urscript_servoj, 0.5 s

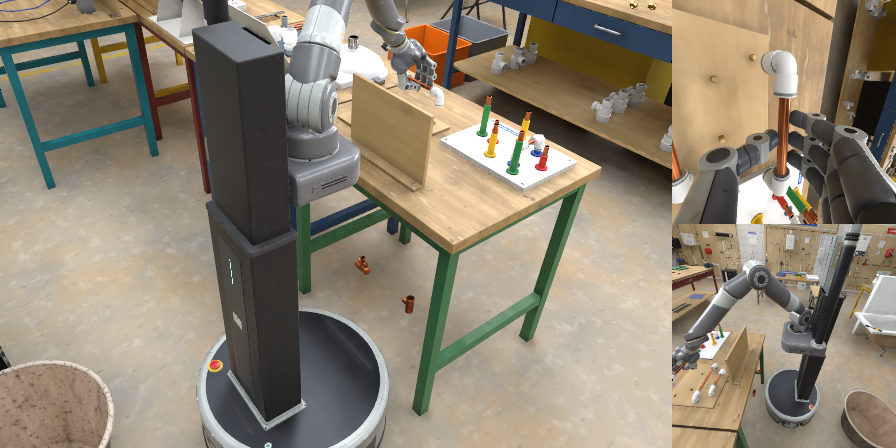R joints -39 43 -8 94 -54 21 72, 717 324 138, 59 1 -81, 81 1 59, 9, tips 0 -18 175, 30 14 178, 0 14 178, -30 15 178. Torso joints 782. Base. Camera -563 -973 936, 47 64 -62, 82 -58 2
servoj([-0.6741, 0.7554, -0.1340, 1.6421, -0.9445, 0.3664, 1.2542])
rq_move(239)
set_thumb([0.000, -0.018, 0.175])
set_index([0.030, 0.014, 0.178])
set_middle([0.000, 0.014, 0.178])
set_ring([-0.030, 0.015, 0.178])
set_torso([0.782])
set_base([0.000, 0.000, 0.0000])

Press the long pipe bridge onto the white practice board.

servoj([-0.5893, 0.6862, -0.0986, 1.6861, -0.9232, 0.3629, 1.1652])
rq_move(255)
set_thumb([0.000, -0.004, 0.169])
set_index([0.030, 0.006, 0.174])
set_middle([0.000, 0.006, 0.175])
set_ring([-0.030, 0.006, 0.175])
set_base([0.000, 0.000, 0.0004])
